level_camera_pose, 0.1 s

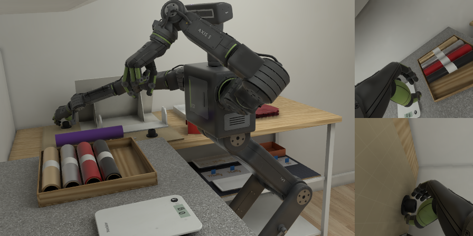R -630 544 1894, -8 71 70, -100 -7 -3, 51, tips 15 15 124, 21 80 126, 4 80 126, -12 81 122, -28 82 109. L -107 203 980, 0 100 0, 92 0 38, 26, tips 15 -26 124, 24 -67 125, 6 -67 125, -10 -40 66, -21 -39 60. Base. Camera 579, -1 28 96, 100 5 0
R343636724492571570400493497051t500500500i500500500m500500500r500500500l500500500 L473551495500600500592500538026t500500500i500500500m500500500r500500500l500500500 B500500500

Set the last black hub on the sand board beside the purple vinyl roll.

R343636724492571570400493497041t500505500i500495500m500495500r500495500l500495500 Li500501500r500500499
